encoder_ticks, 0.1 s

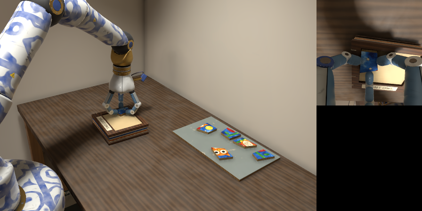R joints -36 47 -12 79 12 58 137, 531 267 39, -6 0 -100, -44 -90 2, 34, tips 0 -27 132, 22 13 132, -20 12 131. Torso joints 533. Base. Camera 67 -632 596, 50 73 -46, 83 -56 1
1636,2585,1912,2946,2187,2709,3610,34,0,-27,132,22,13,132,-20,12,131,533,0,0,2048

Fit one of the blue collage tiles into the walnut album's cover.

1637,2592,1912,2931,2189,2720,3616,31,0,-26,132,21,11,132,-20,11,131,532,0,0,2048
